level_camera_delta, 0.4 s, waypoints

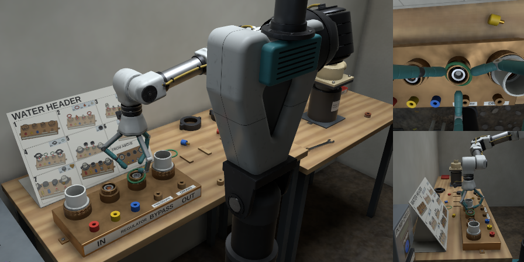R -178 701 1038, 0 100 -4, 99 0 13, 46, tips 0 -29 167, 25 15 167, -26 15 168. Base. Camera 787, 1 47 88, 100 -1 0

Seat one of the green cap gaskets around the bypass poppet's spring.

R503498494505491501500t500500500i500500500m501499500 B500500500
